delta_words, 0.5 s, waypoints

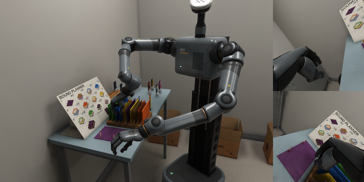R -138 509 986, -1 100 2, -100 -1 7, 7, tips 17 35 124, 25 59 124, 6 59 124, -13 40 67. L -113 561 710, -50 86 -5, 83 50 27, 26, tips 17 -26 124, 25 -68 125, 6 -68 125, -14 -68 121. Base. Camera 639, -2 35 94, 100 5 0

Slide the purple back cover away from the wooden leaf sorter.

R left 30 down 89 near 27 tipnear 1 ccw 4 tipright 1 close 1t500500500i500500500m500500500r500499500 L right 0 close 1t500500500i500500500m500500500r500500500
